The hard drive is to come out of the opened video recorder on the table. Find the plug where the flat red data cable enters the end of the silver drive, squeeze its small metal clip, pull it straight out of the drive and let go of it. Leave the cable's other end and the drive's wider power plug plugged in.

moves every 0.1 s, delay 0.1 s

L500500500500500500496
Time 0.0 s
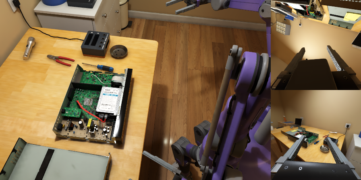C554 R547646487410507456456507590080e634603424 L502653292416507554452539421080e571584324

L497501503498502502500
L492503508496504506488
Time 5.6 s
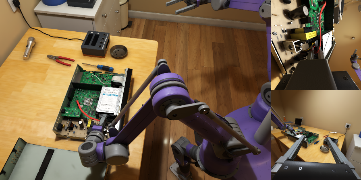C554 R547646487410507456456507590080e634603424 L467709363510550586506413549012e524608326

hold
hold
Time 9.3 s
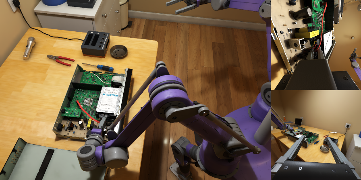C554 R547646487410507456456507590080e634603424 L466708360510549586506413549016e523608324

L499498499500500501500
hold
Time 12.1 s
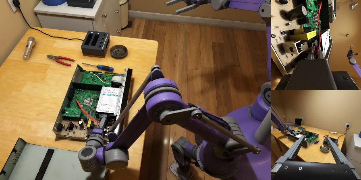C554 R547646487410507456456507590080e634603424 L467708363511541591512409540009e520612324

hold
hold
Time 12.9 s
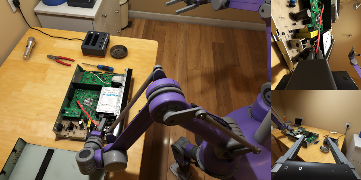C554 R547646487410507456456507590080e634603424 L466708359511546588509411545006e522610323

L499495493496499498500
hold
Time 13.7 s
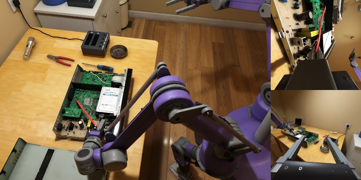C554 R547646487410507456456507590080e634603424 L466706356511550586506413550011e524607323

hold
hold
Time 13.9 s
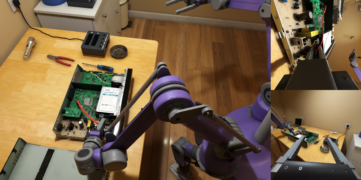C554 R547646487410507456456507590080e634603424 L466706356511550586506413550018e524607323

L501497497
L501494493
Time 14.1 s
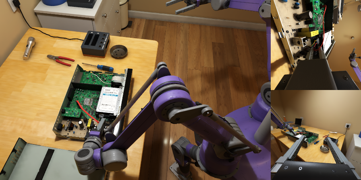C554 R547646487410507456456507590080e634603424 L466706356511550586506413550018e524607323

L502491488
L503488484
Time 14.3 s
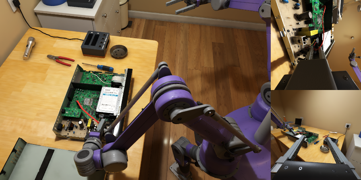C554 R547646487410507456456507590080e634603424 L466704354510550586506413550018e525606322

L503482481
L502476480
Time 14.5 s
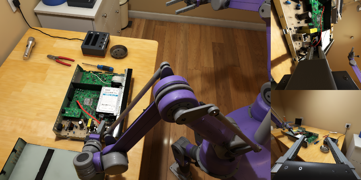C554 R547646487410507456456507590080e634603424 L467701350510550586506413550018e527605321

L501469483
L500464489
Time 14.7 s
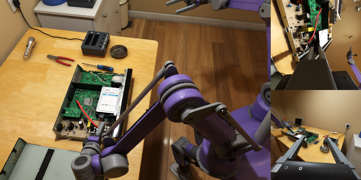C554 R547646487410507456456507590080e634603424 L467696346510550586506413550018e530603320

L500466495
L500472499
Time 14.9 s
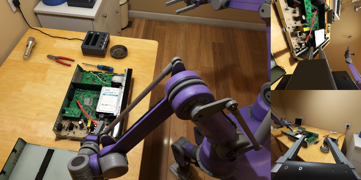C554 R547646487410507456456507590080e634603424 L467688344511550586506413550018e534599320

L500484500
hold
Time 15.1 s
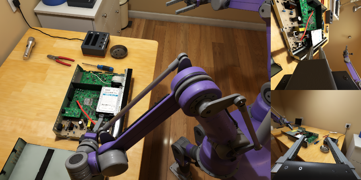C554 R547646487410507456456507590080e634603424 L467682344511550586506414550018e538597321

L500499501
L500500501
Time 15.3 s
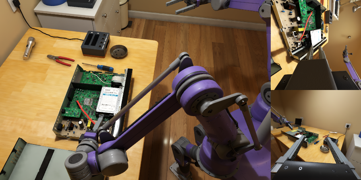C554 R547646487410507456456507590080e634603424 L467682344511550586506413550018e538596321

hold
hold
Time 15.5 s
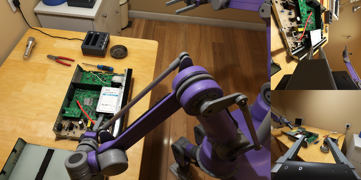C554 R547646487410507456456507590080e634603424 L467682344511550586506413550018e538596321

hold
hold
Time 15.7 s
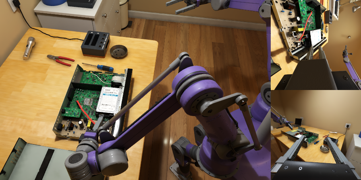C554 R547646487410507456456507590080e634603424 L467682344511550586506413550018e538596321

hold
hold
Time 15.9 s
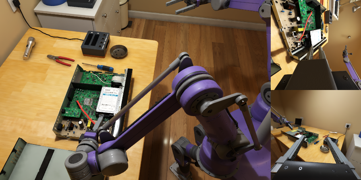C554 R547646487410507456456507590080e634603424 L467682344511550586506413550018e538596321

hold
hold
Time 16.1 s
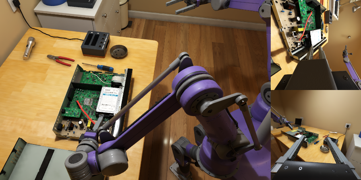C554 R547646487410507456456507590080e634603424 L467682344511550586506413550018e538596321

done
